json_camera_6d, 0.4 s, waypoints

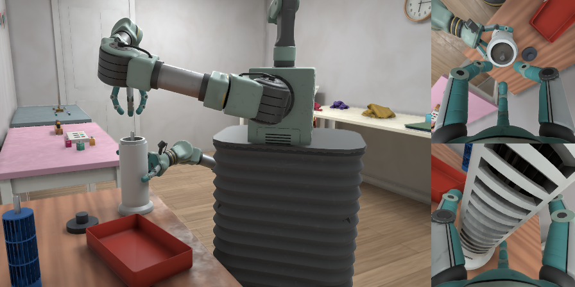R -288 103 1204, -69 29 -66, -72 -15 68, 142, tips 0 -82 146, 71 42 146, -71 42 147. L -274 -105 1142, -1 98 21, 26 21 -94, 44, tips 0 30 147, 26 -15 147, -26 -15 146. Base. Camera 1224, 0 -98 -22
{"right": {"position": [-0.288, 0.103, 1.204], "rotation": [-0.098, -0.946, -0.310, -0.718, -0.148, 0.681], "gripper": 0.142, "thumb": [0.000, -0.082, 0.146], "index": [0.071, 0.042, 0.146], "middle": [-0.071, 0.042, 0.147]}, "left": {"position": [-0.274, -0.105, 1.142], "rotation": [0.966, -0.046, 0.256, 0.260, 0.207, -0.943], "gripper": 0.044, "thumb": [0.000, 0.030, 0.147], "index": [0.026, -0.015, 0.147], "middle": [-0.026, -0.015, 0.146]}, "base": [0.000, 0.000, 0.000]}

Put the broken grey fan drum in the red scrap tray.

{"right": {"position": [-0.288, 0.103, 1.204], "rotation": [-0.099, -0.946, -0.310, -0.718, -0.148, 0.681], "gripper": 0.142, "thumb": [0.000, -0.082, 0.146], "index": [0.071, 0.041, 0.146], "middle": [-0.070, 0.042, 0.146]}, "left": {"position": [-0.272, -0.072, 1.152], "rotation": [0.967, -0.049, 0.250, 0.255, 0.209, -0.944], "gripper": 0.044, "thumb": [0.000, 0.030, 0.147], "index": [0.026, -0.015, 0.147], "middle": [-0.026, -0.015, 0.147]}, "base": [0.000, 0.000, 0.000]}
